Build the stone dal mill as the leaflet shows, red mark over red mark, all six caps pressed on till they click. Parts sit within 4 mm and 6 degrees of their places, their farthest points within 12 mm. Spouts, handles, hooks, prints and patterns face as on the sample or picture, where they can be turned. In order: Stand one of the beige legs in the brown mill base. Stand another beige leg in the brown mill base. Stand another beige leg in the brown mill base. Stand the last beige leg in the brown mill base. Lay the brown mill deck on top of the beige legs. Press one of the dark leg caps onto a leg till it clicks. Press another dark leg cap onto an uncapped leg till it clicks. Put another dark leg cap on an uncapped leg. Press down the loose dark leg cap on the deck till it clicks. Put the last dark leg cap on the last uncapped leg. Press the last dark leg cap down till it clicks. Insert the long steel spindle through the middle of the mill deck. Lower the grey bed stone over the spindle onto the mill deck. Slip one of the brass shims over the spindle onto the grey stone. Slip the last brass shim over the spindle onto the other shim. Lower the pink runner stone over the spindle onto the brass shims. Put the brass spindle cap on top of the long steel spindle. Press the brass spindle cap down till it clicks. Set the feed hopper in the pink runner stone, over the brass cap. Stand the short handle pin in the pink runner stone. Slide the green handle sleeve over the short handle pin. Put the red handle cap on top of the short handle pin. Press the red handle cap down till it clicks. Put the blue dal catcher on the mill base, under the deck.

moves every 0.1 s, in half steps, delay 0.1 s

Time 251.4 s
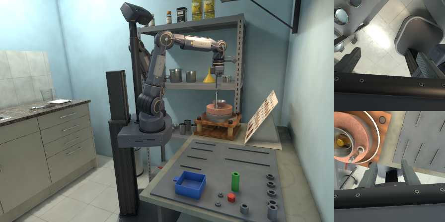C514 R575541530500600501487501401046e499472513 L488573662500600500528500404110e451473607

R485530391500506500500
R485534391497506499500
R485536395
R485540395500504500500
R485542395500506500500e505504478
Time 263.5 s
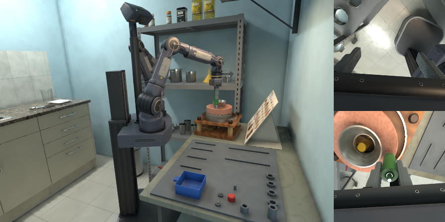C514 R579561556500600499491499400027e508479533 L488573662500600500528500404110e451473607

R499502498
hold
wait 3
R499500498500500500513
hold
hold
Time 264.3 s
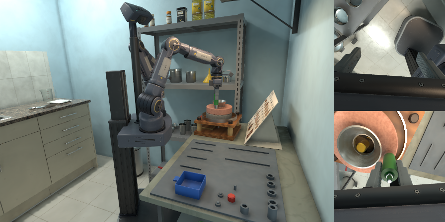C514 R579562556500600499491499400027e509479533 L488573662500600500528500404110e451473607

hold
hold
hold
R497492499
R497482499
R499464498
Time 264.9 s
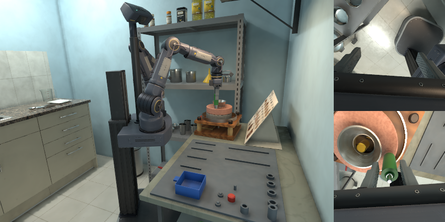C514 R579561556500600499491499400040e509479533 L488573662500600500528500404110e451473607

R498442497
R497424492
R494418480
R491430456500502500500
R487456428500506500500
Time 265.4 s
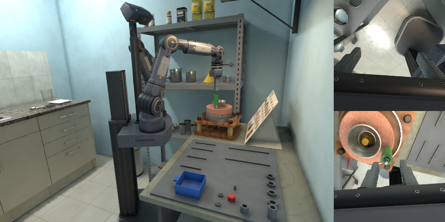C514 R579545554500600499491499400040e506477529 L488573662500600500528500404110e451473607

R483482402500506500504
R479500390500506500500e472482445
R479514385500508500500e473486446
R480520387500508500500e476488447
R481524389500506500500
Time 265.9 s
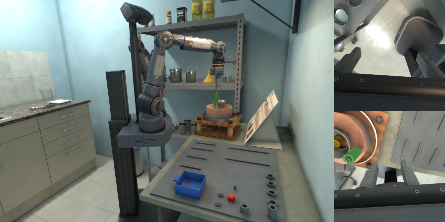C514 R575543528500600500485500401044e499472516 L488573662500600500528500404110e451473607

R481528389500506500500
R481534389500508500500
R483536395500508500500
R482540393500506500500
R481542396500506500500
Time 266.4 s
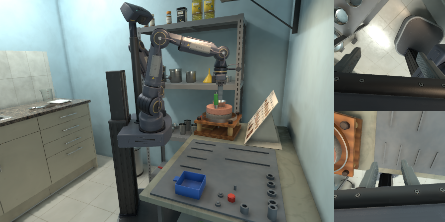C514 R570551500500600500479500402044e495471503 L488573662500600500528500404110e451473607

R481544396498506501500
R481546396497506499500
R482548398499506498500e519508485
R483548399500508500500
R483548399500508500500
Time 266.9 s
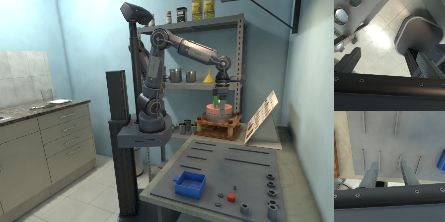C514 R566564473500600500473500404044e497472496 L488573662500600500528500404110e451473607

R483550399499506498500
R483550399499506498500
R481550400500506500500
R483552399500506500500
R484552401497506499500
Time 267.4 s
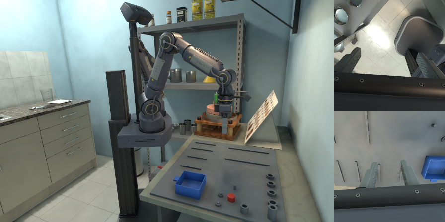C514 R561577447500600501468501405044e508477489 L488573662500600500528500404110e451473607

R483552399497508499500
R481550400499508498500
R480548399500506500500
R481548396500506500500
R483546399499506498500e536560441
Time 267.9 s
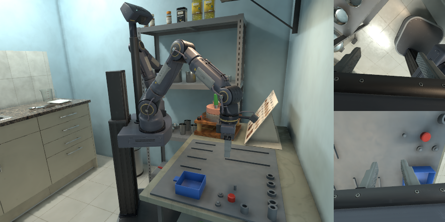C514 R557590420499600500462500407044e520488477 L488573662500600500528500404110e451473607

R482546398499506498500
R483544406499506498500
R485542421500506500500
R490536447
R493530471497502499500
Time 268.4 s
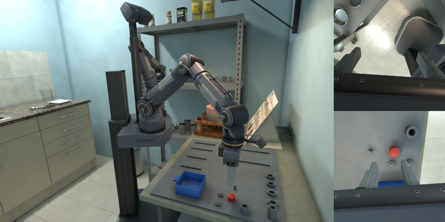C514 R553603397500600501458501409044e526504461 L488573661500600500528500404110e451472607

R498518489
hold
hold
hold
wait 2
R499496506
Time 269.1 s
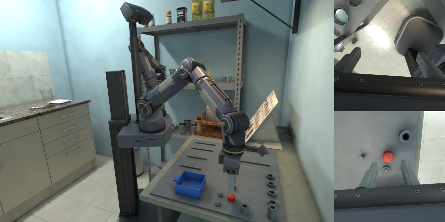C514 R553606394500600500457500410044e527509458 L488573661500600500528500404110e451473607

hold
hold
hold
R498508501
R499518503
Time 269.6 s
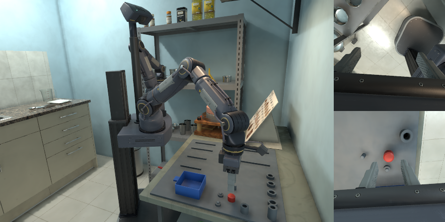C514 R553606395500600500457500410044e527508458 L488573661500600500528500404110e451473607

R499534503
R501544502
R499546503
R498538501500502500500
R499528503
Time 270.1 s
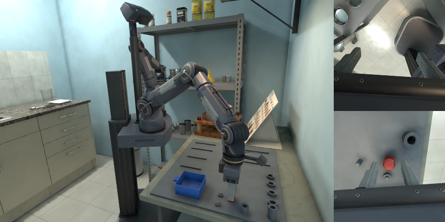C514 R553616395500600500457500410044e529513456 L488573661500600500528500404110e451473607

R501518502
R499508503
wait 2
R498496501500500500460
R498498501500500500460
R497498499500500500460
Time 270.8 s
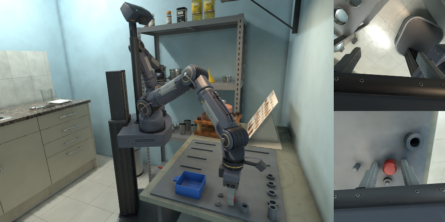C514 R553620395500600500457500410044e530516455 L488573661500600500528500404110e451473607

hold
hold
R499498503500500500470
hold
hold
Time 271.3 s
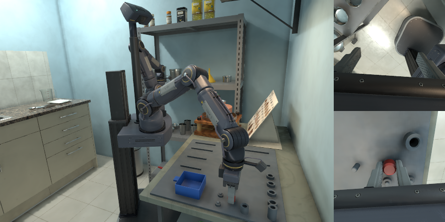C514 R553620395500600500457500410025e530516455 L488573661500600500528500404110e451473607

R498496501
R498486501
R499474503
R500452512500498500500
R503436527
R507428555500496500500e491436549
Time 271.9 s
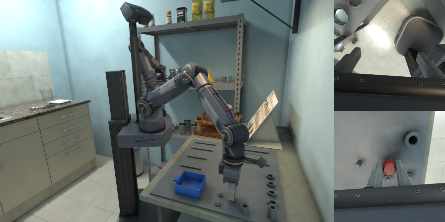C514 R553615396500600500457500410025e529513456 L488573661500600500528500404110e451473607

R509434582500496500500e490428563
R514442600500494500500e485428569
R515448602500494500500e481434567
R515450605500494500500
R516450606500492500500
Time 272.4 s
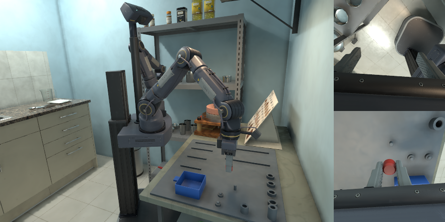C514 R557599416500600500461500408025e525495472 L488573662500600500528500404110e451473607

R515450609503492501500
R515452605503494501500
R516452604501494502500
R515452605500494500500
R515452605500494500500e460468549
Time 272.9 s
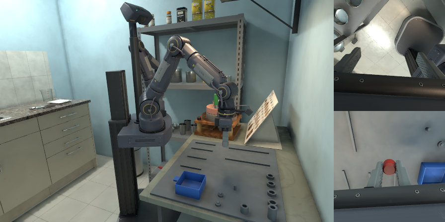C514 R561587443500600500466500406025e515481487 L488573662500600500528500404110e451473607

R513452603501494502500
R517450605501492502500
R515452602500492500500
R515452605502492499500
R515452605502494499500
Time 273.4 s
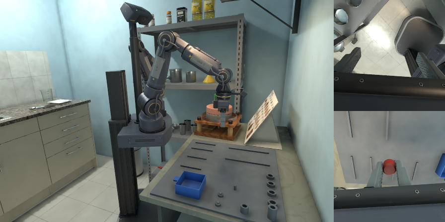C514 R565574470500600500472499404025e505474497 L488573662500600500528500404110e451473607

R516450606500494500500
R516450604500494500500e482492535
R516452604501492502500
R516452604501492502500
R516452604500494500500
